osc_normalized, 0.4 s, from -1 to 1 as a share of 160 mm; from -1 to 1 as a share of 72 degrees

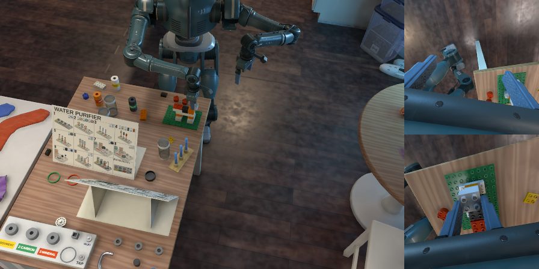R 451 31 126, 1 2 -100, 98 -22 1, 31. L 347 277 242, 0 0 -100, 83 -57 0, 110. Base. Camera 1677 15 1567, -58 3 -81, 0 100 4

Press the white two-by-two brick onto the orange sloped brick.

[-0.004, -0.004, -0.025, 0.000, 0.000, 0.000, 1.00, 0.000, 0.000, 0.000, 0.000, 0.000, 0.000, -1.00, 0.000, 0.000, 0.000]
